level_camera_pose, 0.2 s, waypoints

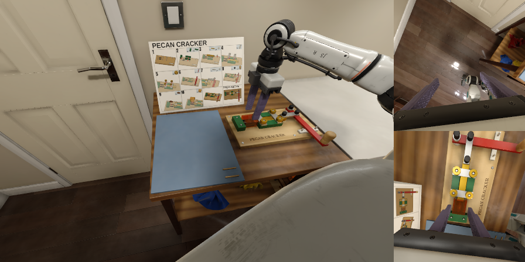R 217 361 455, 0 100 0, 18 0 -98, 51. L -440 255 -12, 0 100 0, 66 0 76, 128. Base. Head -29 46. Camera 446, 0 72 70, 100 0 0
R554590364500600500518500402051 L390564247500600500566500576128 B500500500 E500500

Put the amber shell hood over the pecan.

R554580364500600500519500402052
